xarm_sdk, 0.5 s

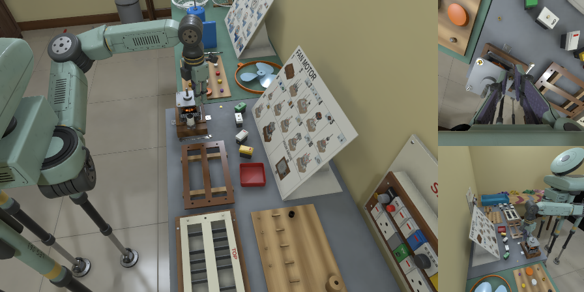R 584 315 131, 0 0 -100, 49 -87 0, 14. Base. Camera 571 -477 770, 6 66 -75, 99 -14 -4
arm.set_servo_cartesian([584.0, 314.7, 130.6, 179.8, -0.1, 29.5])
arm.set_gripper_position(101)
base.move(0.0, 0.0, 0.0)

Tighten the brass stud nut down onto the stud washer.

arm.set_servo_cartesian([578.0, 318.6, 130.6, 179.8, -0.1, 96.9])
